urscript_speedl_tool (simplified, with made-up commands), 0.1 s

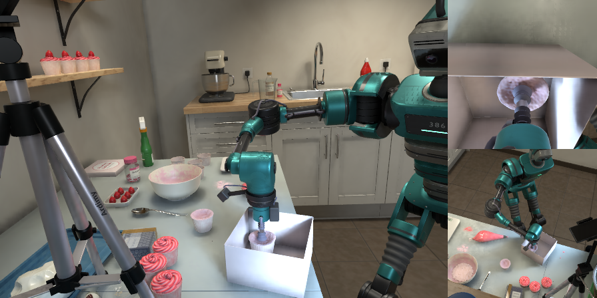R 63 429 634, -1 100 0, 12 0 99, 40. Camera 477, -2 30 95, 100 7 0

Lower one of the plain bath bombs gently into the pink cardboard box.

speedl(in_tool([0.006, -0.003, -0.171, 0.32, 0.27, 0.01]), a=5)
rq_move(0)
